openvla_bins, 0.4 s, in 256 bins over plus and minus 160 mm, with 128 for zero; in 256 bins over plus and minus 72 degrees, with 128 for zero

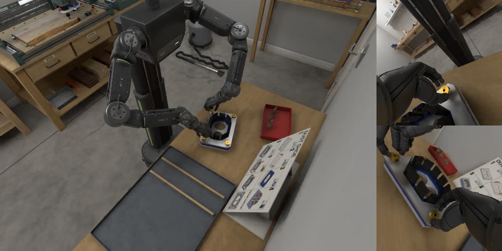R 78 50 1187, 4 63 78, 100 -5 -1, 24, tips 13 21 104, 20 57 105, 6 58 106, -9 36 47, -18 35 43. L 135 -93 1300, 6 63 77, 97 14 -18, 24, tips 13 -20 105, 20 -56 105, 5 -57 106, -8 -36 47, -18 -35 43. Base. Camera 1873, -5 -63 -78

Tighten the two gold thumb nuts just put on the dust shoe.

129 128 124 125 91 82 89 128 128 128 128 129 128 127 128 128 128 126 132 128 126 133 128 127 126 125 89 80 91 128 128 128 128 127 129 128 128 128 128 129 132 128 129 132 128 128 128
